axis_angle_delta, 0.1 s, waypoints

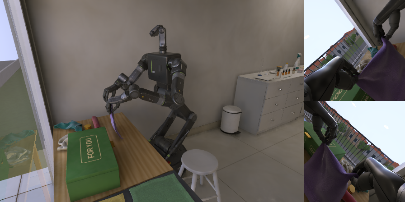R 543 20 936, 34 7 -94, 92 18 35, 0, tips 17 45 121, 22 61 126, 4 53 124, -12 51 122, -27 53 110. L 598 206 936, 27 -23 -94, -70 62 -35, 0, tips 15 -43 123, 22 -56 127, 3 -53 125, -13 -47 122, -28 -49 110. Base. Camera 1001 1274 1419, -53 -77 -35, -82 57 -1

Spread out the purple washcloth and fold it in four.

right position: 1.4 1.7 3.8; rotation: 0.19 -0.96 0.23 4.4; thumb: 0.2 2.1 -1.1; index: -0.2 -1.9 -0.8; middle: 0.1 -0.6 -0.3; ring: 0.0 0.1 0.0; little: 0.0 0.1 0.0
left position: 0.2 2.3 3.8; rotation: -0.54 -0.58 0.61 5.1; thumb: 0.4 -2.5 -1.3; index: -0.3 2.1 -0.9; middle: 0.1 0.7 -0.3; ring: 0.0 -0.1 0.0; little: 0.0 -0.1 0.0
base: 0.0 0.0 0.0
